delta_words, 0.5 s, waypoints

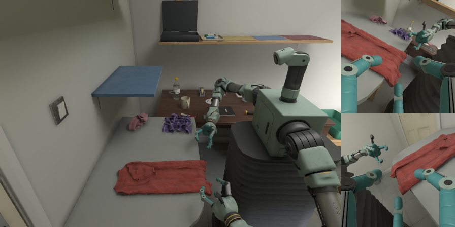R 184 670 893, -34 13 -93, -53 79 30, 67, tips 0 -41 147, 36 21 146, -36 21 147. L 166 671 570, -23 13 96, 55 -80 24, 66, tips 0 41 146, 36 -21 146, -36 -20 146. Base. Camera 1543, -1 48 88, 100 2 0

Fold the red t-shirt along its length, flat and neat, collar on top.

R right 13 down 78 near 17 tipaway 1 ccw 3 tipleft 24 open 1t500500500i500500500m500500500 L right 14 down 78 away 14 tipaway 2 cw 4 tipleft 24 open 1t500500500i500500500m500500500 B500500500
